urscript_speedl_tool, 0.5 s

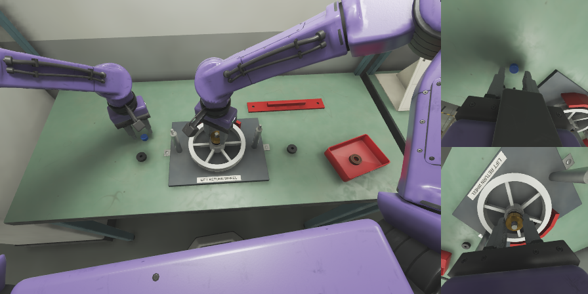R -11 506 319, 0 100 0, -88 0 47, 35. L -253 553 364, 0 100 0, 90 0 44, 40. Base. Head -9 61. Camera 597, 0 87 48, 100 0 0

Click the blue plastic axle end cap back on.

speedl(in_tool([0.000, 0.000, 0.000, 0.00, 0.00, 0.00]), a=5) # right
rq_move(255) # right
speedl(in_tool([0.001, -0.001, 0.033, 0.00, 0.00, 0.00]), a=5) # left
rq_move(146) # left
set_base([0.000, 0.000, 0.000])
set_head([0.00, 0.00])
